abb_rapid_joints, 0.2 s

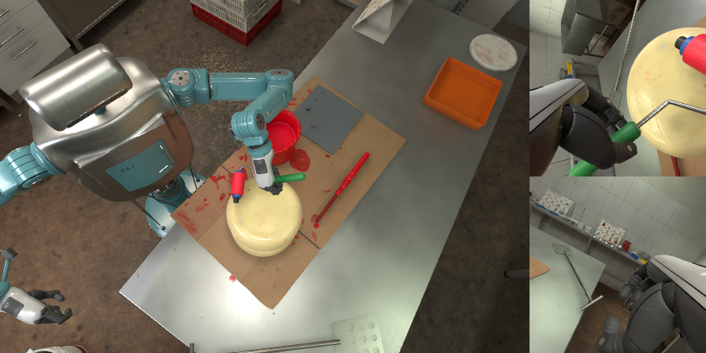R joints -18 76 43 126 93 -55 17, 422 -332 309, 24 36 -90, 91 23 34, 17, tips 17 24 107, 17 70 108, 6 44 74. L joints 89 62 -53 122 70 -98 4, 457 314 339, 19 47 -86, -80 58 14, 16, tips 16 -29 124, 21 -59 125, 4 -60 125. Torso joints 369. Base. Camera 670 84 1160, -28 24 -93, 58 82 4
T_ROB_R: MoveAbsJ [-17.9,76.1,43.5,126.4,92.6,-54.8,17.2], vmax, fine, tool0;
T_ROB_R: g_MoveTo 17.3;
T_ROB_R: Set_thumb [16.9,24.5,106.6];
T_ROB_R: Set_index [16.8,69.9,108.0];
T_ROB_R: Set_middle [6.0,43.5,74.2];
T_ROB_L: MoveAbsJ [88.8,61.9,-52.6,122.1,70.3,-98.1,3.9], vmax, fine, tool0;
T_ROB_L: g_MoveTo 15.6;
T_ROB_L: Set_thumb [16.0,-28.9,124.1];
T_ROB_L: Set_index [21.5,-59.5,125.1];
T_ROB_L: Set_middle [4.4,-59.6,124.9];
Set_torso [369.5];
Set_base [0.0,0.0,0.0];

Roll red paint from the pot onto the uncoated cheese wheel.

T_ROB_R: MoveAbsJ [-17.9,76.1,43.5,126.3,92.6,-54.8,17.2], vmax, fine, tool0;
T_ROB_R: g_MoveTo 17.7;
T_ROB_R: Set_thumb [16.6,24.1,106.8];
T_ROB_R: Set_index [17.0,69.1,108.2];
T_ROB_R: Set_middle [6.0,43.7,74.1];
T_ROB_L: MoveAbsJ [85.8,63.7,-53.1,122.8,68.7,-94.7,3.3], vmax, fine, tool0;
T_ROB_L: g_MoveTo 1.1;
T_ROB_L: Set_thumb [18.5,-50.7,117.1];
T_ROB_L: Set_index [20.4,-46.0,119.9];
T_ROB_L: Set_middle [4.0,-53.6,122.9];
Set_base [0.0,0.1,0.0];
